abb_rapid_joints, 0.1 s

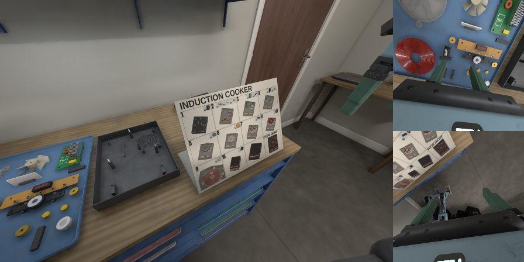R joints 25 128 18 103 130 -93 21, 402 -420 1155, 0 0 -100, 0 -100 0, 110. L joints 44 99 -3 109 -82 95 -143, 401 525 1024, 11 5 -99, 34 -94 -1, 53. Torso joints 386. Base. Camera 206 -11 1298, 75 -10 -65, -13 -99 0
T_ROB_R: MoveAbsJ [25.2,128.0,18.3,102.6,129.9,-93.1,21.1], vmax, fine, tool0;
T_ROB_R: g_MoveTo 110.0;
T_ROB_L: MoveAbsJ [44.0,98.8,-2.5,108.6,-82.1,94.7,-142.6], vmax, fine, tool0;
T_ROB_L: g_MoveTo 53.3;
Set_torso [386.0];
Set_base [0.0,0.0,0.0];

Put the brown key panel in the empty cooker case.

T_ROB_R: MoveAbsJ [25.2,128.0,18.3,102.5,130.0,-93.1,21.1], vmax, fine, tool0;
T_ROB_L: MoveAbsJ [29.8,103.8,4.3,110.9,-81.9,83.5,-139.1], vmax, fine, tool0;
